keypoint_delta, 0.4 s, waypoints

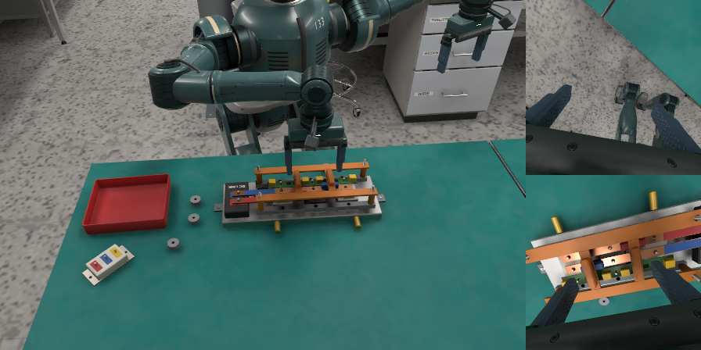R 86 667 763, 0 100 0, -100 0 -4, 100. L 479 583 1060, -1 100 0, -88 -1 -47, 110. Base. Camera 780, -3 67 74, 100 4 0

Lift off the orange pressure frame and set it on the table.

R500523499500500500500500500 L500500500
